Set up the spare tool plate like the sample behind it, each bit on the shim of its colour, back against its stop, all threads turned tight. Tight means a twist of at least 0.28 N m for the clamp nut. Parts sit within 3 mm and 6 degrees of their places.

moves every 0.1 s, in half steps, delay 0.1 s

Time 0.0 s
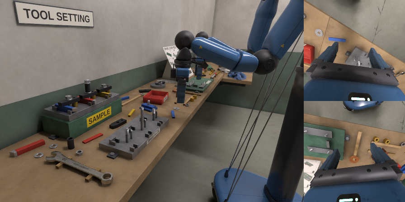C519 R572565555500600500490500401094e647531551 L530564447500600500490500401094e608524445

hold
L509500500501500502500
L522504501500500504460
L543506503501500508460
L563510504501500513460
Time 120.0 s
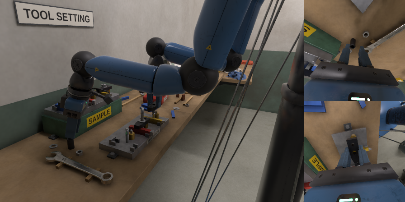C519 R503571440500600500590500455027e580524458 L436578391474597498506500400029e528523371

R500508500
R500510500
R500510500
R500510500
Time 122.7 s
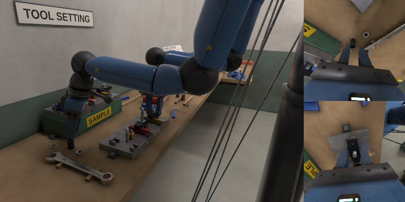C519 R503580440501600501590500455035e580524458 L436578391474597498506500400029e528523371

R500446500 L489524506
R501432504500502500500 L491528506
R504436524500504500500 L494532503
R508454551500506500503 L499534501
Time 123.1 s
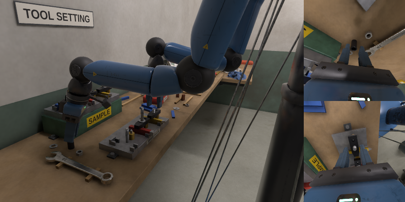C519 R503569440500600500589500455035e579524458 L434583392474597498506500400029e526523371

R514480585500508500500 L500526500
R518500612501512499500 L501516501500500500486
R519508622501514499500
R519510625500516500500
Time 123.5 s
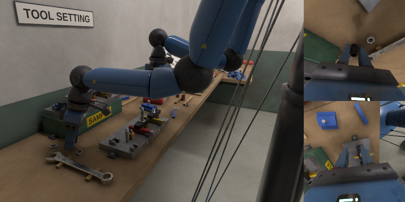C519 R505563457500600500586500449038e583525461 L434589392475597498506500400029e525522372

R519512625500516500500 L500500500
R519512625503516500500
R518512626503518500500
R518512626501518501500 L500500500500500500492
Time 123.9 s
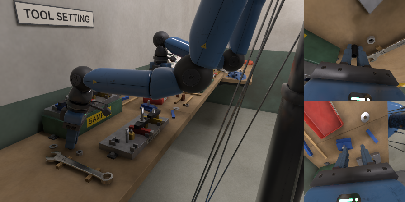C519 R510566485501600500580499439038e585525464 L434589393474597498506500400020e525522372

R518512626500518500500
R519512625501518499500
R518510626503518500500
R518510626503518500500
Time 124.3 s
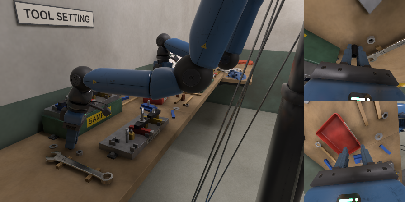C519 R514568512500600499570499429038e581524471 L434589393474597498506500400020e525522372

R518512626503516500500
R518512626501516501500
R516514619501514501500
R515518609501512499500
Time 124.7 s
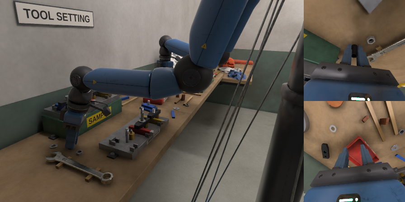C519 R519571539500600499561500421038e574521483 L434589393475597498506500400020e525522372

R511528582501508499500
R507538552
R503536525503502500500
R500524508
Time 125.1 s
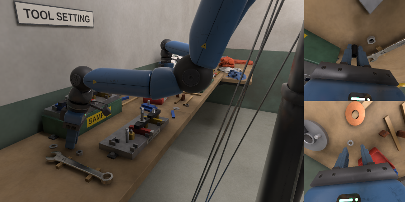C519 R521577557500600499556499417038e570516494 L434589393474597498506500400020e525522372

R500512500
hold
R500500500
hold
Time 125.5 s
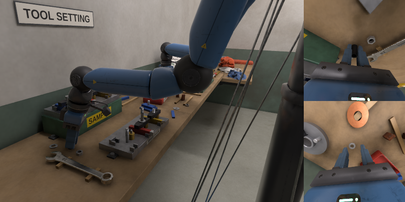C519 R521581558500600500555500417038e570516495 L434589393474597498506500400020e525522372

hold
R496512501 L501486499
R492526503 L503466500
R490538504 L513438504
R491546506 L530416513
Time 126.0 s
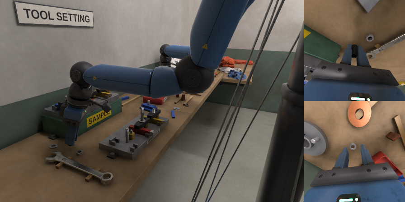C519 R520585559500600500555500417038e569515496 L434584393474597498506500400020e525523371

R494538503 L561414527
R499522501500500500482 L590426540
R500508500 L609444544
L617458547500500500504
